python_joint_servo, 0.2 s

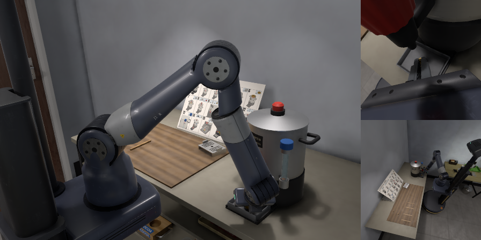R joints 56 62 95 60 53 -151, 404 -230 816, 50 49 -71, 70 -71 0, 5. Torso joints 541. Base. Camera -324 -720 1460, 63 68 -38, 72 -70 -6
arm.servo_j([0.971, 1.076, 1.658, 1.048, 0.922, -2.631])
arm.gripper.move(0.005)
torso.move(0.541)
base.move(0.000, 0.000, 0.000)

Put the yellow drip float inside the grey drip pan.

arm.servo_j([0.971, 1.075, 1.657, 1.045, 0.923, -2.627])
arm.gripper.move(0.023)
